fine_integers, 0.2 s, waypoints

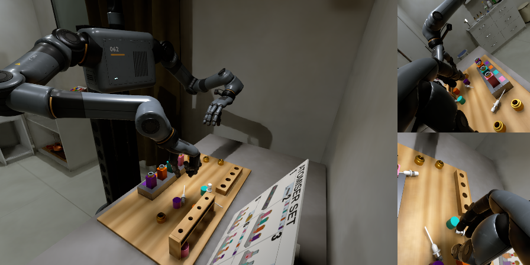R 562 -112 124, 1 -5 -100, 37 93 -4, 20, tips 17 29 123, 25 66 125, 6 66 125, -13 40 67. L 447 193 181, 5 -34 -94, -12 93 -35, 96, tips 17 13 122, 29 -106 123, 6 -107 125, -18 -107 121. Camera 925 -482 493, -58 70 -40, 76 65 4
56165,-11214,12386,5920,30609,-659,2048,1663,2890,12333,2524,6602,12461,560,6574,12477,-1311,4024,6663,44745,19254,18127,-1987,30544,-5447,9600,1694,1267,12195,2906,-10600,12348,560,-10695,12458,-1799,-10697,12102

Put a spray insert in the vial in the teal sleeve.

60920,-8991,12472,6178,30533,-1092,2188,1632,2743,12372,2519,6617,12484,560,6574,12505,-1312,4029,6703,44716,19259,18136,-1981,30544,-5464,9600,1684,1262,12196,2906,-10596,12350,560,-10688,12460,-1799,-10703,12098
